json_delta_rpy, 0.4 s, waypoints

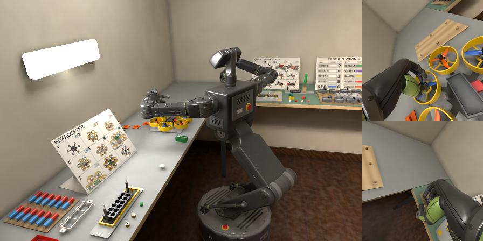R 399 -394 1009, 1 0 -100, 94 -34 1, 11, tips 17 29 106, 18 65 108, 6 44 74, -10 40 66, -21 39 59. L 550 122 886, 3 -5 -100, -53 85 -6, 14, tips 15 -32 124, 24 -62 126, 7 -60 124, -10 -40 66, -22 -39 59. Base. Camera -919 1186 1590, 71 -59 -39, -66 -74 -8

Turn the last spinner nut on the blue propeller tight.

{"right": {"position": {"x": 0.1, "y": -0.1, "z": -0.2}, "rotation": {"roll": 0.0, "pitch": 0.1, "yaw": 0.0}, "thumb": {"thumb_x": 0.0, "thumb_y": -0.2, "thumb_z": 0.0}, "index": {"index_x": -0.5, "index_y": -0.5, "index_z": -0.1}, "middle": {"middle_x": -0.1, "middle_y": 0.0, "middle_z": -0.6}, "ring": {"ring_x": 0.0, "ring_y": 0.0, "ring_z": -0.3}, "little": {"little_x": 0.2, "little_y": 0.0, "little_z": 0.1}}, "left": {"position": {"x": 18.7, "y": 2.3, "z": 0.8}, "grip": 0.16, "thumb": {"thumb_x": -0.6, "thumb_y": 0.1, "thumb_z": 0.5}, "index": {"index_x": -0.4, "index_y": 0.6, "index_z": -0.6}, "middle": {"middle_x": 0.0, "middle_y": -2.0, "middle_z": 1.0}, "ring": {"ring_x": 0.0, "ring_y": 0.1, "ring_z": -0.1}, "little": {"little_x": 0.2, "little_y": 0.1, "little_z": 0.0}}, "base": {"forward": 0.2, "left": -0.1, "turn_left": 0.0}}
